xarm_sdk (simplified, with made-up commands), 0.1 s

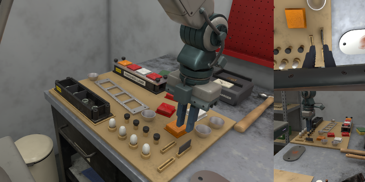R 489 -88 100, 0 0 -100, 3 -100 0, 17. Base. Camera 110 -321 415, 60 65 -48, 75 -66 5
arm.set_servo_cartesian([489.5, -88.1, 100.2, -179.9, 0.0, 1.8])
arm.set_gripper_position(128)
base.move(0.0, 0.0, 0.0)

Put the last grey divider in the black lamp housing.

arm.set_servo_cartesian([491.9, -97.1, 72.1, -180.4, 0.0, 1.8])
